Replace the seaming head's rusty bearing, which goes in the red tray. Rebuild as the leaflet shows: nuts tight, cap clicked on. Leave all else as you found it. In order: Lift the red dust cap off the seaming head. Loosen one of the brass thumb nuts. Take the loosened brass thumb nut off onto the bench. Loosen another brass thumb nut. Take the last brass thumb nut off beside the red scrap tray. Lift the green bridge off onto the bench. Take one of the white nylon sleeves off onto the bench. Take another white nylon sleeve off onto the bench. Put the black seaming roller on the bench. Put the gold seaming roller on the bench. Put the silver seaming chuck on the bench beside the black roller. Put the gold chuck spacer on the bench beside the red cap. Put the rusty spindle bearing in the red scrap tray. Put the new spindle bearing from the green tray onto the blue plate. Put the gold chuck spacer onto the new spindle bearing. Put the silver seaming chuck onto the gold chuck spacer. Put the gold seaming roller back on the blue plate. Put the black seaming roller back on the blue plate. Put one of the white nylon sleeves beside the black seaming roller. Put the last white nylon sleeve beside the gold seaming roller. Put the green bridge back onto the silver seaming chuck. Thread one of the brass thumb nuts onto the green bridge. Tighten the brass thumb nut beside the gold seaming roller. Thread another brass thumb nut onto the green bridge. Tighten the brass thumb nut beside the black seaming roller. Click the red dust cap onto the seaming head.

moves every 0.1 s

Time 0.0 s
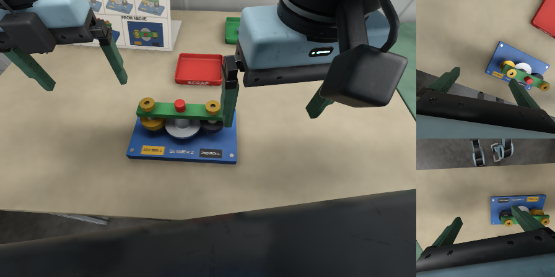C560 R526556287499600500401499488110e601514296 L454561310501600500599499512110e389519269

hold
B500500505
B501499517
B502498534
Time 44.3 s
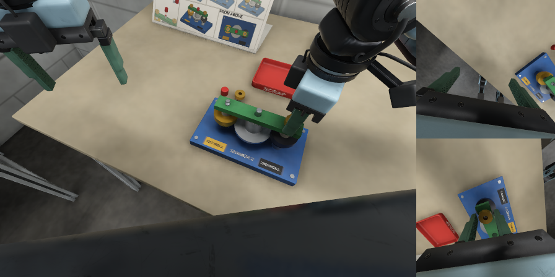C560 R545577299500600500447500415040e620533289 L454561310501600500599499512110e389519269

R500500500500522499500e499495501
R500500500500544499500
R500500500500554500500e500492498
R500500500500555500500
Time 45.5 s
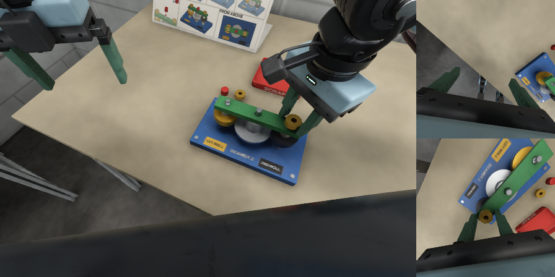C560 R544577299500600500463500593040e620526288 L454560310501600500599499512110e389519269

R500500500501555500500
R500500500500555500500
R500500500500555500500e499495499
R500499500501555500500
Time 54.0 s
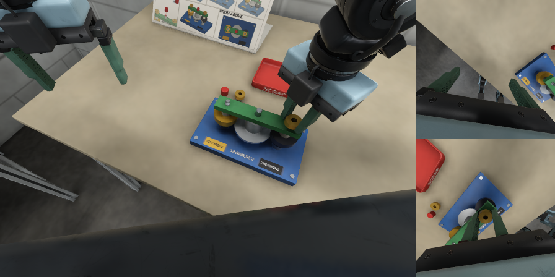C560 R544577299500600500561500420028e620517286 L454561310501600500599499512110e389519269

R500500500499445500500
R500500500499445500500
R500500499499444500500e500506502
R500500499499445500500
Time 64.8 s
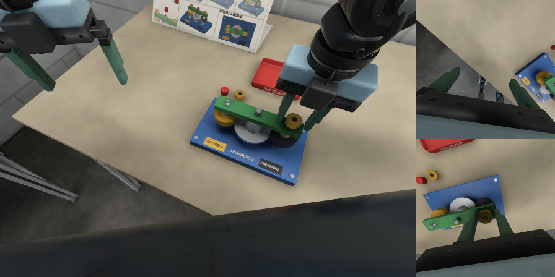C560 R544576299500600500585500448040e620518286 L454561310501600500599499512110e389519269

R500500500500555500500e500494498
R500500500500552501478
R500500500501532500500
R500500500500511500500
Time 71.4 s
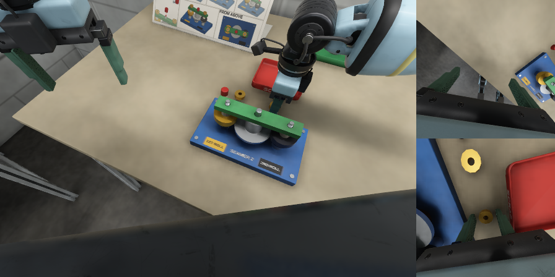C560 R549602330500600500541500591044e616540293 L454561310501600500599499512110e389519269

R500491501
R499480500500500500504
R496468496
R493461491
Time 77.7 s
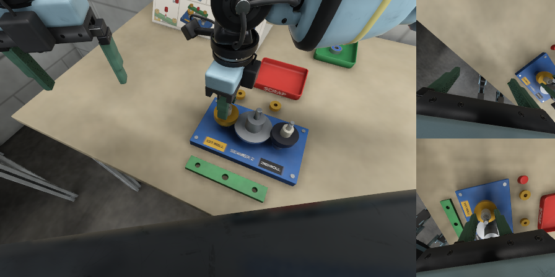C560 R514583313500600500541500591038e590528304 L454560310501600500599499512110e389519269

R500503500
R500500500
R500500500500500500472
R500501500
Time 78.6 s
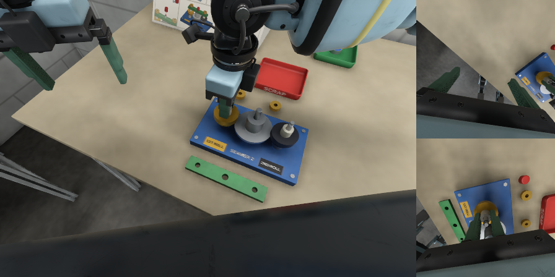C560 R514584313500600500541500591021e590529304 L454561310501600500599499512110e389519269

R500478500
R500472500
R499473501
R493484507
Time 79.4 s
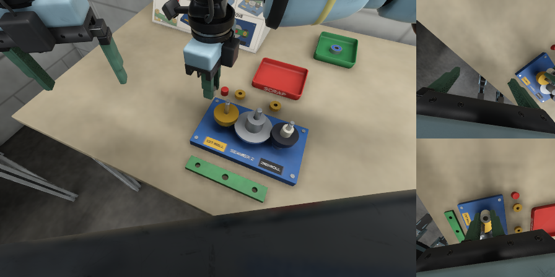C560 R505581324501600499541501591021e580527306 L454561310501600500599499512110e389519269

R479543523
R485544517
R490541511
R495529505
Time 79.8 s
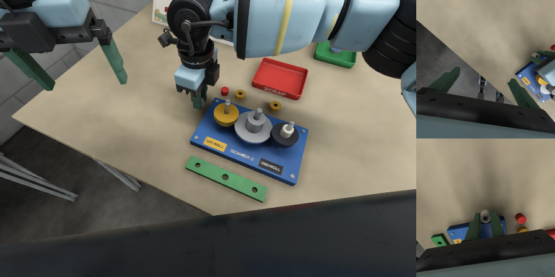C560 R499599330501600499541500591021e572536308 L454561310501600500599499512110e389519269

R498516501
R500507500
R501505500500500500515
hold
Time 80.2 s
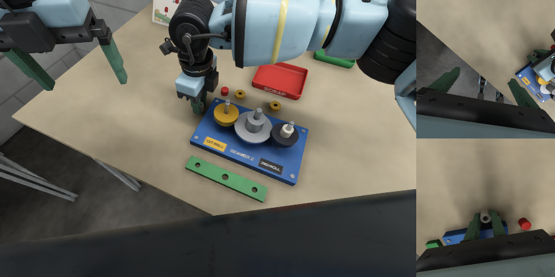C560 R499602330500600500541500591031e571539308 L454561310501600500599499512110e389519269

hold
hold
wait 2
R500489500
R500477500500501500503
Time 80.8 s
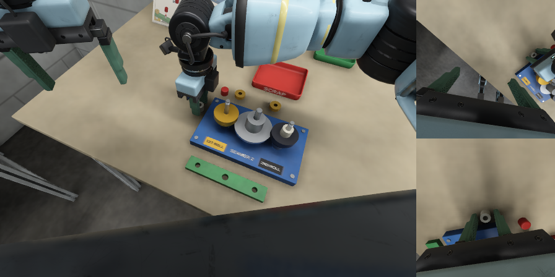C560 R499601330500600500541500591036e571538308 L454561310501600500599499512110e389519269

R504465497
R510459493500500500500
R518458488
R524462484
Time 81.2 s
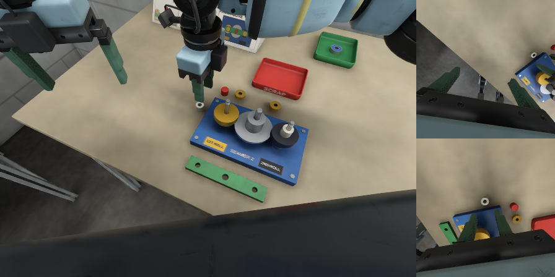C560 R503584327500600500542500591039e577530307 L454561310501600500599499512110e389519269

R529468481
R533472479e534482490
R535475477
R536480475
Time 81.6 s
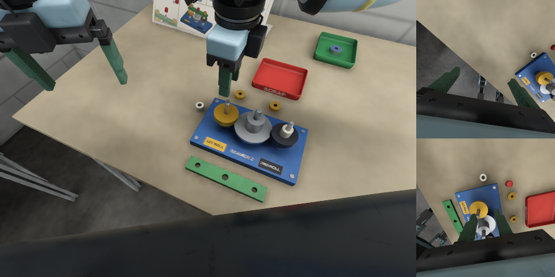C560 R517571318500600501542499591039e592523302 L454561310501600500599499512110e389519269

R538484474
R539488474499500500500
R541495474
R540502474
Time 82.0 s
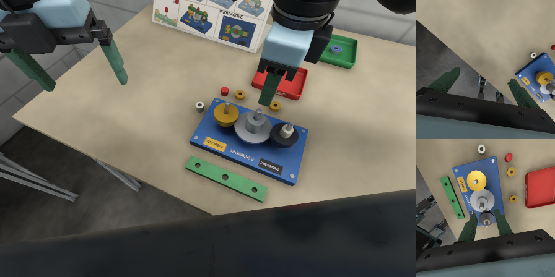C560 R534566307500600501542500591039e609522295 L454561310501600500599499512110e389519269

R533515478
R523528484e525514486
R513535492e513515493
R504534497e505514499
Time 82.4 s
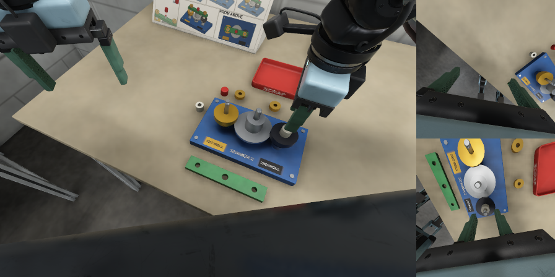C560 R544576300500600500542500591039e620527289 L454561310501600500599499512110e389519269

R500527500
R500519500
R500509500
hold
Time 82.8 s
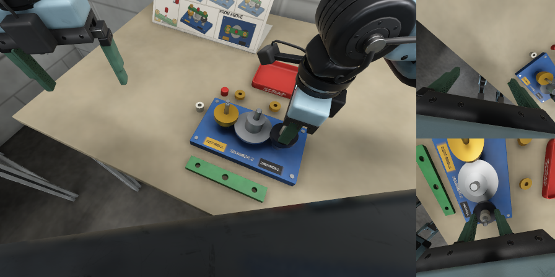C560 R544585300500600500542500591039e620531289 L454561310501600500599499512110e389519269

hold
R500500500500500500471
hold
hold
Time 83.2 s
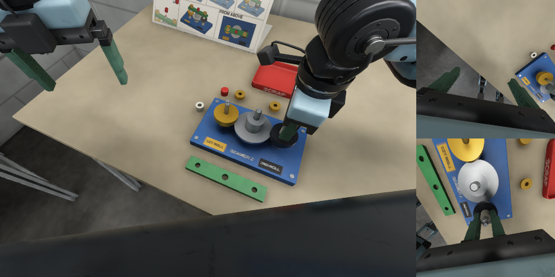C560 R544585300500600500542500591021e620531289 L454561310501600500599499512110e389519269

hold
hold
hold
R500489500
R500478500
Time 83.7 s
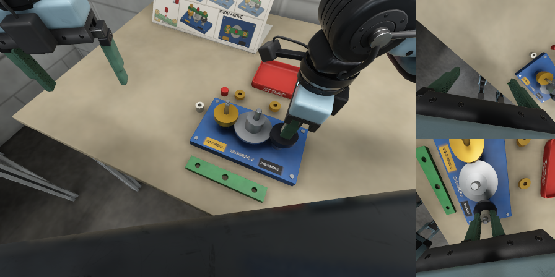C560 R544582300500600500542500591021e620531289 L454561310501600500599499512110e389519269

R500473500
R501473500
R511483502
R522498503
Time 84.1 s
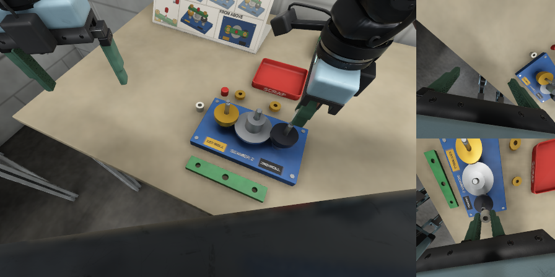C560 R548573300500600500542500591021e622527287 L454561310501600500599499512110e389519269

R533515504
R539529504e532517471
R539539504e530519470
R534543504e524520472
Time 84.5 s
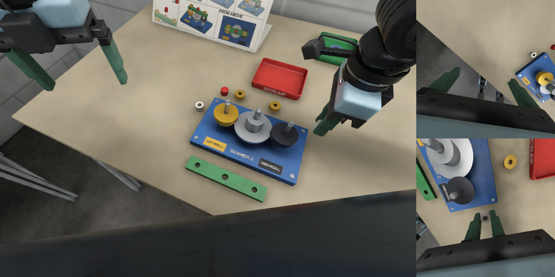C560 R563586302500600500542500591021e634533276 L454561310501600500599499512110e389519269

R525543503
R516540501
R508528500
R502515500
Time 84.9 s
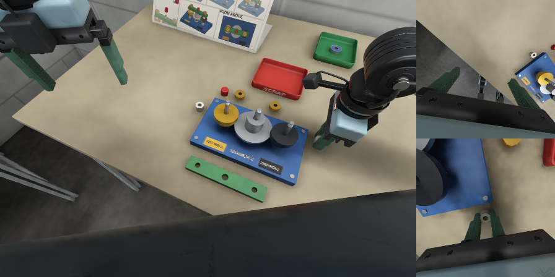C560 R569601302500600500542500591021e638541269 L454561310501600500599499512110e389519269

R500507501
R500504500500500500515
R500502500
hold
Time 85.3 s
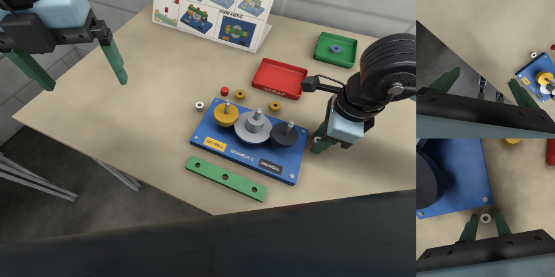C560 R569603303500600500542500591036e638541270 L454561310501600500599499512110e389519269

hold
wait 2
R500488500
R498476499500500500536
R491466499
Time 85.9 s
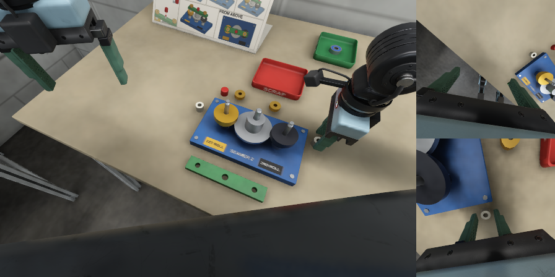C560 R569598302500600500542500591041e638540269 L454561310501600500599499512110e389519269

R482460498e489483515
R473459498e482479522 Le500500500
R467462497e475478527
R463468495
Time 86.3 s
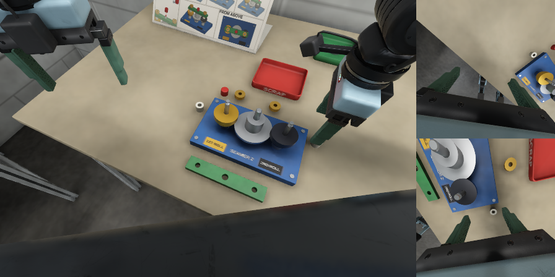C560 R559581301500600500542500591072e631532278 L454561310501600500599499512110e389519269

R463473495
R469485496
R477500498
R488522499
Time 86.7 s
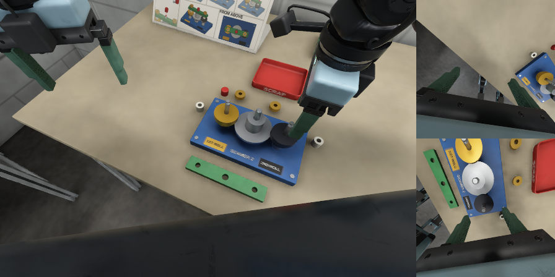C560 R545574300500600500542500591072e620527288 L454561310501600500599499512110e389519269

R497538500e499517504
R501539500e502515502
R501530499
R500516499
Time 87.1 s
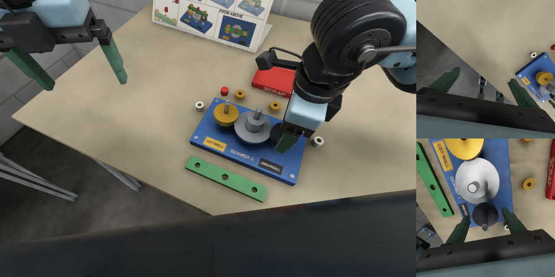C560 R544589299500600500542500591072e620533289 L454561310501600500599499512110e389519269

R500505500
hold
R500500500500500500472
hold
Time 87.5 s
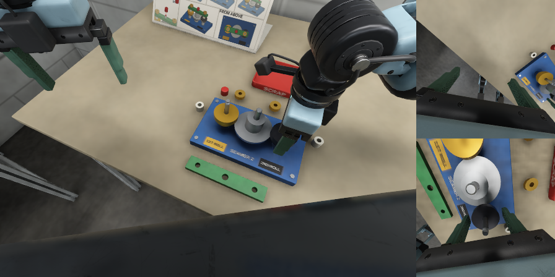C560 R544590299500600500542500591063e620534289 L454561310501600500599499512110e389519269

hold
hold
hold
hold
R500484500
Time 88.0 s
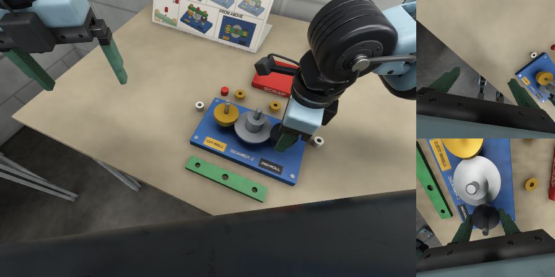C560 R544589299500600499542500591056e620534289 L454561310501600500599499512110e389519269

R500468500
R499457501
R501456501
R509469505
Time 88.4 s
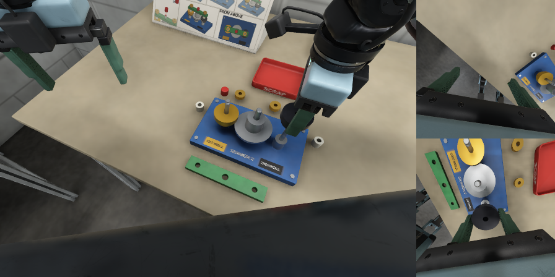C560 R545572300500600500542500591055e620527288 L454561310501600500599499512110e389519269

R520488510e515497487
R531507515e524508481
R539520519e527515477
R540528519e526517476
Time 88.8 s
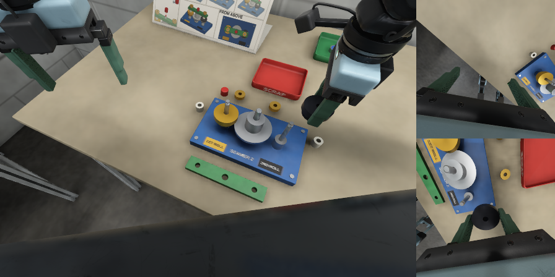C560 R559577307500600500542500591055e629530281 L454561310501600500599499512110e389519269

R539531519
R537532518
R535533517
R529534513
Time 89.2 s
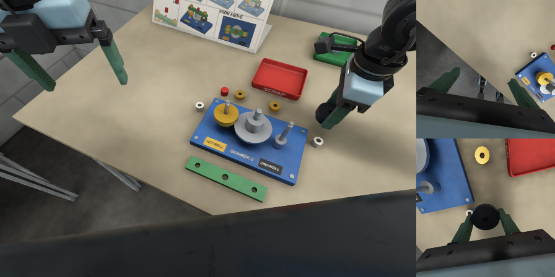C560 R575592314500600500542500591055e637537271 L454561310501600500599499512110e389519269

R522532510
R512523506
R503512502
R500506500
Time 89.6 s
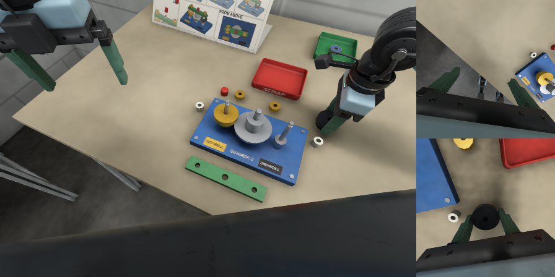C560 R579601317500600500542500591055e639541269 L454561310501600500599499512110e389519269

R499505499500500500514
hold
R500501500
hold
hold
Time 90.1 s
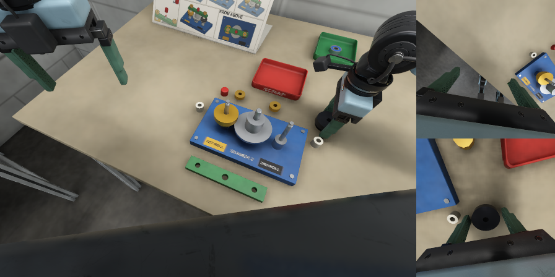C560 R579602316500600500542500591069e639542269 L454561310501600500599499512110e389519269

hold
R500487500
R498474500500500500503
R488466499e496486507
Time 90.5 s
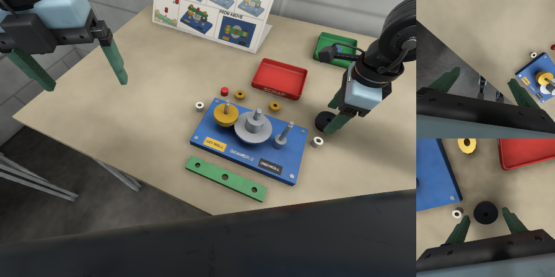C560 R578595316500600500542500591072e639540269 L454561310501600500599499512110e389519269

R476464499
R465466499
R458472498
R455476498
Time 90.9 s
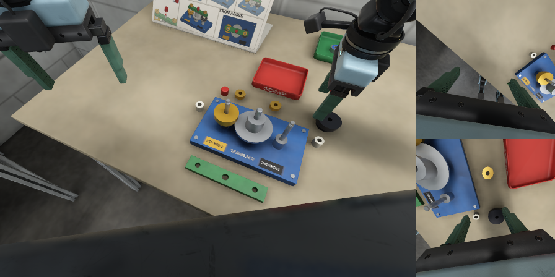C560 R563580315500600500542500591072e632533278 L454560310501600500599499512110e389519269

R453478498
R453481498e466484528
R452483497
R451486497
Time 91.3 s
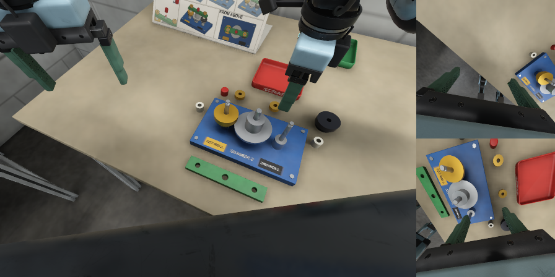C560 R542573315501600500542500591072e617527291 L454561310501600500599499512110e389519269

R450488497
R450491498
R451496498e457490517
R459507498
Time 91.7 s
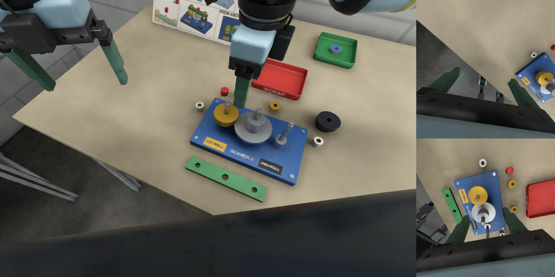C560 R520570314500600500542500591072e597523301 L454561310501600500599499512110e389519269

R469518498
R484533499
R495543500501500501500
R500540500
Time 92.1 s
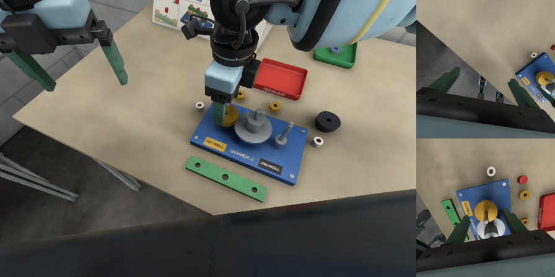C560 R514585314500600500542500591072e590529304 L454561310501600500599499512110e389519269

R501528500
R501514500
R500504500
hold
R500500500500500500471
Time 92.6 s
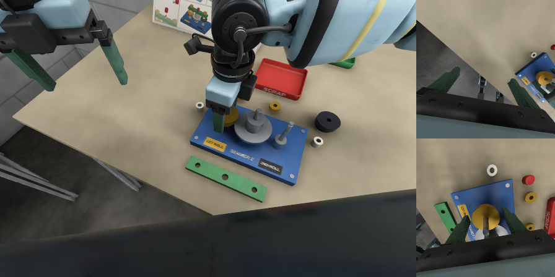C560 R514590314500600500542500591072e590533305 L454561310501600500599499512110e389519269

R500501500
hold
hold
hold
hold
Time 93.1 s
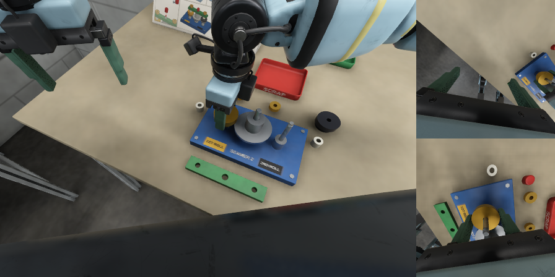C560 R514590314500600500542500591056e590533305 L454561310501600500599499512110e389519269

R500485500
R500468500e499480498 Le500501500
R499456500
R499455501
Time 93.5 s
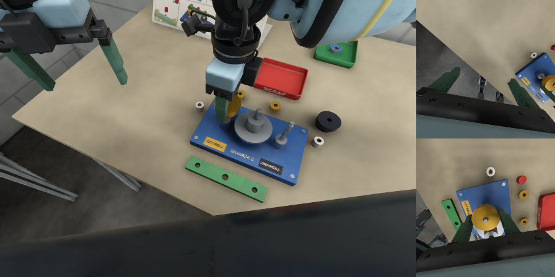C560 R514579314500600500542500591055e590526304 L454561310501600500599499512110e389519269

R493469509
R486488519
R480507529
R476520536
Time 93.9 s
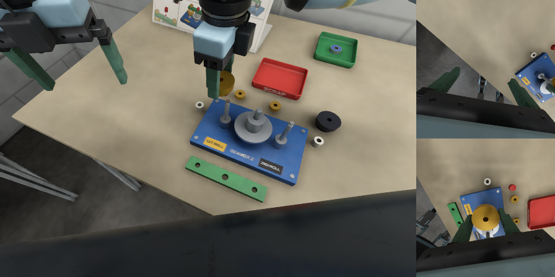C560 R509572321500600500542500591055e584524305 L454561310501600500599499512110e389519269

R474528538
R475530537
R476533536
R477535533
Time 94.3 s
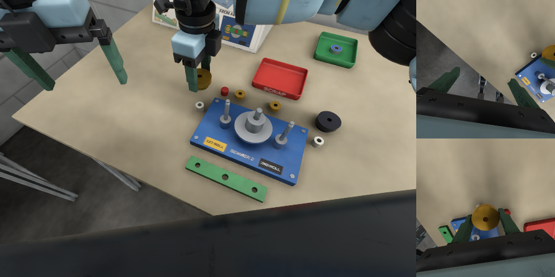C560 R498586338500600499542501591055e568532307 L454561310501600500599499512110e389519269

R481535528501500500500
R486532521
R492523512
R498513504
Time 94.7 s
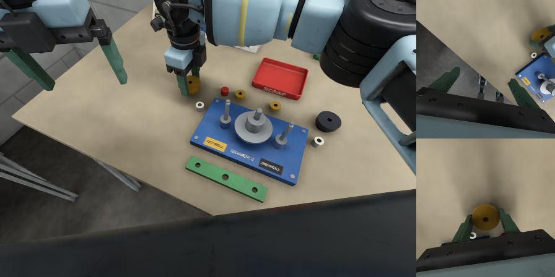C560 R492599347500600499542500591055e557540307 L454561310501600500599499512110e389519269

R500507501
R501505500500500500514
R500502500
hold
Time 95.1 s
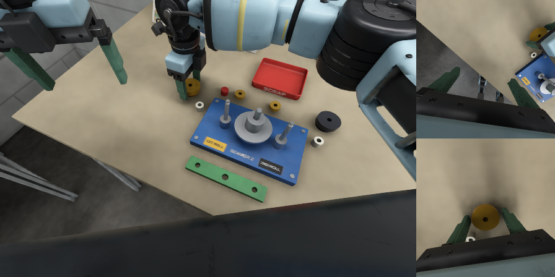C560 R492601347500600500542500591069e557541307 L454561310501600500599499512110e389519269

hold
hold
hold
R500488500
R501475498500500500484
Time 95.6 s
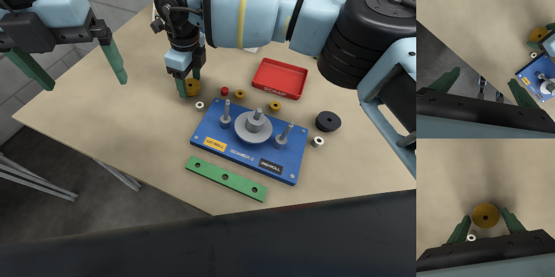C560 R492598347500600500542500591069e557540307 L454561310501600500599499512110e389519269

R508465491
R517462483e526475501
R524464475
R529469469
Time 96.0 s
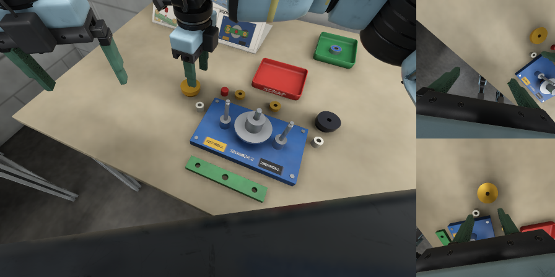C560 R500583339500600500542500591053e567531307 L454561310501600500599499512110e389519269

R531475466
R533477465
R534480464
R534483463
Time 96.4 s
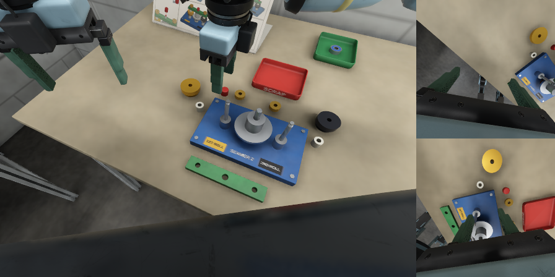C560 R514573323500600501542499591053e586525304 L454561310501600500599499512110e389519269

R535486463
R534490464
R529500469e531497487
R522511476
